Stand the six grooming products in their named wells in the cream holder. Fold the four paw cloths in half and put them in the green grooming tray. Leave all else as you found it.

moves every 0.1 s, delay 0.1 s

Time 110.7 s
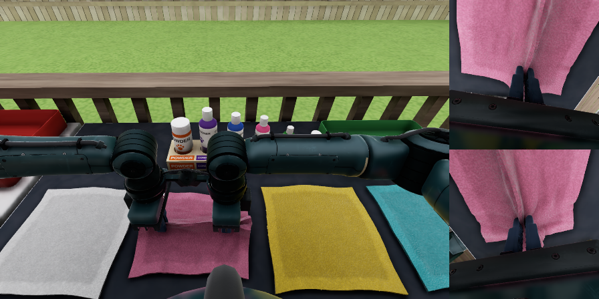C542 R502610310500600500501500600007e577556308 L467610313501600500499500400005e394545294 E500542

R500481500 L500482500
R500481500e500486503 L500481500
R500481500e501488502 L499481500e499488501
R500481500e500489502 L499481501e499487501
R500481500 L500482501
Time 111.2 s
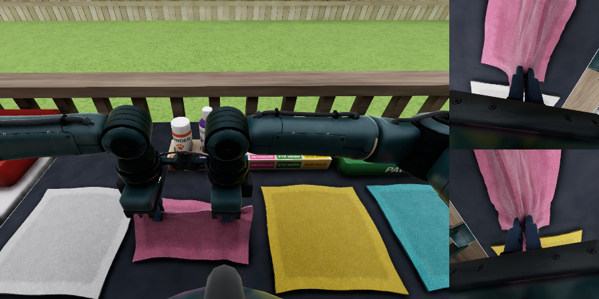C542 R502600310500600500501500600007e577550309 L467599313500600500499500400005e394539294 E500542

R501481500 L500482500500500500500
R500481501 L500481500
R500481501 L500481500
R500481500 L499482501
R501482500 L500483501
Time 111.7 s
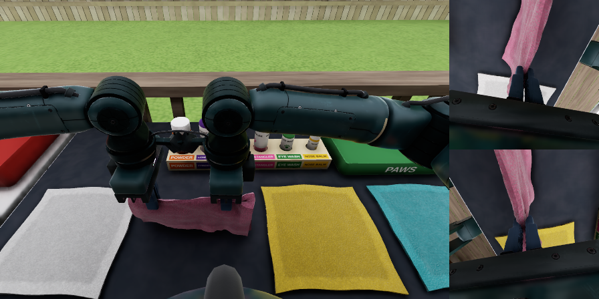C542 R502589311500600500501500600007e576544310 L467589313500600500499500400005e394534294 E500542

R501485500 L500485500
R500488500 L500487500
R500491500e501491501 L499491500
R500494500e503489500 L499494500
R500497500
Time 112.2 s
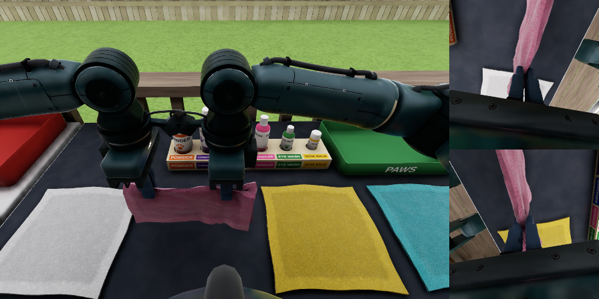C542 R502581311500600500501500600007e576539310 L467581313500600500499500400005e394531294 E500542

R500499501500500500500
hold
R501500500
hold
hold
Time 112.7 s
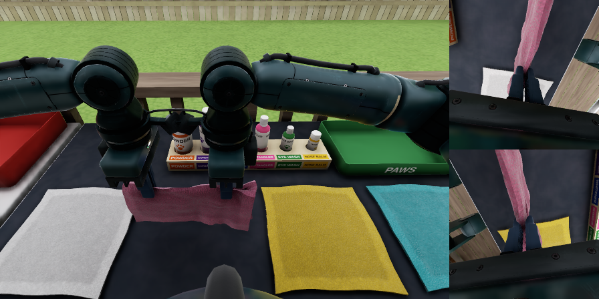C542 R502581311500600500501500600007e576538310 L467581313500600500499500400005e394531294 E500542

hold
hold
hold
hold
hold
